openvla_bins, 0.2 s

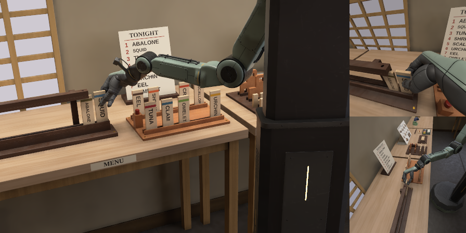R -284 -65 1819, -57 81 14, -31 -36 88, 4, tips 20 44 149, 29 65 150, 6 67 150, -16 59 145. Camera 757, -4 -92 -38

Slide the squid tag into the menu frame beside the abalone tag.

125 133 129 128 128 128 0 128 128 128 128 128 128 128 128 128 128 128 128
